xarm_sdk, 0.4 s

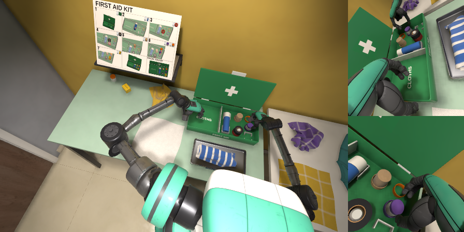R 665 -76 79, 1 0 -100, 97 24 1, 46, tips 15 16 124, 24 77 125, 6 77 125, -10 40 66, -21 39 59. L 489 266 145, 1 0 -100, -63 78 -1, 61, tips 15 -9 125, 24 -85 125, 7 -84 126, -10 -40 66, -22 -39 59. Base. Camera -14 181 1019, 45 18 -87, 46 -89 5
right.set_servo_cartesian([665.0, -76.0, 79.2, 179.6, 0.2, 104.1])
right.set_gripper_position(411)
right.move_thumb(14.6, 15.9, 124.3)
right.move_index(24.0, 77.3, 124.9)
right.move_middle(5.9, 77.2, 125.0)
right.move_ring(-9.7, 39.9, 65.9)
right.move_little(-21.4, 39.0, 59.3)
left.set_servo_cartesian([488.7, 265.7, 144.9, -179.6, 0.5, -141.2])
left.set_gripper_position(538)
left.move_thumb(15.2, -8.7, 124.6)
left.move_index(24.0, -84.6, 125.4)
left.move_middle(6.9, -84.3, 125.5)
left.move_ring(-9.6, -40.0, 65.8)
left.move_little(-21.5, -39.4, 59.1)
base.move(0.0, 0.0, 0.0)

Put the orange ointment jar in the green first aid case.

right.set_servo_cartesian([665.4, -76.3, 83.2, 179.7, 0.2, 104.1])
right.move_thumb(14.8, 15.1, 124.3)
right.move_index(24.0, 77.4, 124.8)
right.move_middle(5.9, 76.8, 125.0)
right.move_ring(-9.7, 40.0, 66.0)
right.move_little(-21.1, 39.1, 59.5)
left.set_servo_cartesian([488.8, 265.7, 144.9, -179.6, 0.5, -141.2])
left.set_gripper_position(544)
left.move_thumb(14.8, -7.9, 124.6)
left.move_index(23.9, -84.8, 125.4)
left.move_middle(6.8, -84.4, 125.5)
left.move_ring(-9.7, -39.9, 65.8)
left.move_little(-21.7, -39.6, 58.6)
